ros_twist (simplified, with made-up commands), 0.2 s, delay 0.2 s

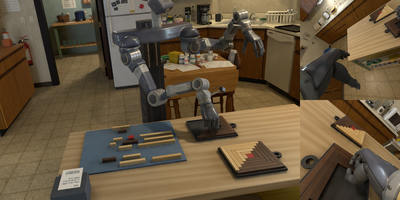R 641 -17 19, 2 7 -100, 96 -29 0, 4, tips 18 32 107, 18 58 108, 6 44 66, -10 42 59, -22 41 54. L 392 432 284, 0 0 -100, -100 0 0, 96, tips 15 12 123, 21 -106 124, 4 -106 125, -13 -107 122, -28 -104 102. Base. Camera 1614 -761 696, -85 36 -38, 42 90 -8

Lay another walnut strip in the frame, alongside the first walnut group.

right_twist: {linear: {x: 0.002, y: 0.000, z: 0.001}, angular: {x: 0.00, y: 0.00, z: 0.00}}
right_gripper: {position: 0.010}
right_thumb: {thumb_x: -0.001, thumb_y: -0.014, thumb_z: 0.001}
right_index: {index_x: -0.003, index_y: 0.014, index_z: 0.002}
right_middle: {middle_x: 0.000, middle_y: 0.000, middle_z: 0.000}
right_ring: {ring_x: 0.000, ring_y: 0.000, ring_z: 0.000}
right_little: {little_x: 0.000, little_y: 0.000, little_z: 0.000}
left_twist: {linear: {x: 0.000, y: 0.000, z: 0.000}, angular: {x: 0.00, y: 0.00, z: 0.00}}
left_gripper: {position: 0.096}
left_thumb: {thumb_x: 0.000, thumb_y: 0.000, thumb_z: 0.000}
left_index: {index_x: 0.000, index_y: 0.000, index_z: 0.000}
left_middle: {middle_x: 0.000, middle_y: 0.000, middle_z: 0.000}
left_ring: {ring_x: 0.000, ring_y: 0.000, ring_z: 0.000}
left_little: {little_x: 0.000, little_y: 0.000, little_z: 0.000}
cmd_vel: {linear: {x: 0.000, y: 0.000}, angular: {z: 0.00}}
